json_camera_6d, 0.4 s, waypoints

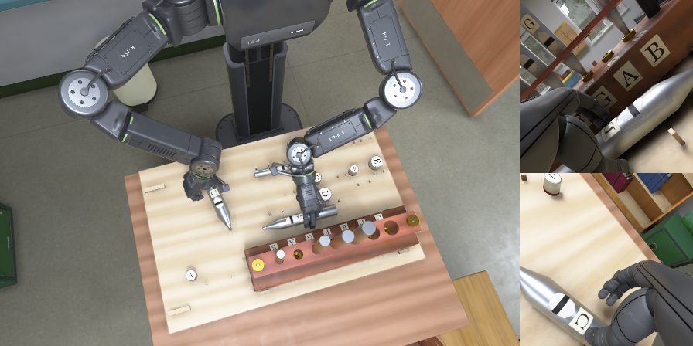R -150 51 1104, 30 18 94, -85 49 18, 35, tips 13 15 105, 20 63 106, 6 63 105, -8 34 55, -18 33 50. L 132 125 1120, 9 60 79, -23 -76 61, 44, tips 12 -10 104, 20 -67 106, 6 -68 105, -8 -33 55, -18 -32 50. Base. Camera 1133, -1 -33 -94
{"right": {"position": [-0.150, 0.051, 1.104], "rotation": [0.425, 0.853, -0.303, -0.853, 0.489, 0.182], "gripper": 0.035, "thumb": [0.013, 0.015, 0.105], "index": [0.020, 0.063, 0.106], "middle": [0.006, 0.063, 0.105], "ring": [-0.008, 0.034, 0.055], "little": [-0.018, 0.033, 0.050]}, "left": {"position": [0.132, 0.125, 1.120], "rotation": [-0.968, 0.239, -0.075, -0.234, -0.760, 0.607], "gripper": 0.044, "thumb": [0.012, -0.010, 0.104], "index": [0.020, -0.067, 0.106], "middle": [0.006, -0.068, 0.105], "ring": [-0.008, -0.033, 0.055], "little": [-0.018, -0.032, 0.050]}, "base": [0.000, 0.000, 0.000]}

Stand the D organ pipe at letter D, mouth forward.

{"right": {"position": [-0.150, 0.051, 1.103], "rotation": [0.425, 0.853, -0.303, -0.853, 0.489, 0.182], "gripper": 0.035, "thumb": [0.013, 0.016, 0.105], "index": [0.020, 0.063, 0.106], "middle": [0.006, 0.063, 0.105], "ring": [-0.008, 0.034, 0.055], "little": [-0.018, 0.033, 0.050]}, "left": {"position": [0.132, 0.126, 1.122], "rotation": [-0.968, 0.239, -0.075, -0.234, -0.756, 0.611], "gripper": 0.030, "thumb": [0.012, -0.016, 0.104], "index": [0.020, -0.058, 0.106], "middle": [0.005, -0.060, 0.105], "ring": [-0.009, -0.033, 0.055], "little": [-0.018, -0.032, 0.050]}, "base": [0.000, 0.000, 0.000]}
